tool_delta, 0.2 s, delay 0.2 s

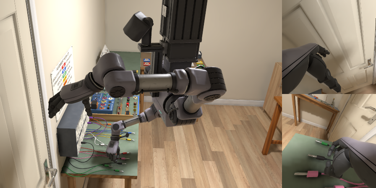R -112 1281 1454, 19 98 -7, -37 1 -93, 6, tips 15 31 108, 22 61 109, 5 44 75, -11 40 66, -27 38 60. L -209 483 780, -17 98 14, 98 16 8, 96, tips 15 12 123, 26 -105 124, 5 -106 125, -16 -106 122, -40 -102 103. Base. Camera 2103, 2 47 88, 100 -4 0

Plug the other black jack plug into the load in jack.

R500507527500500501499t500500499i500500500m500500500r500500500l500500499 L500500500 B500500500
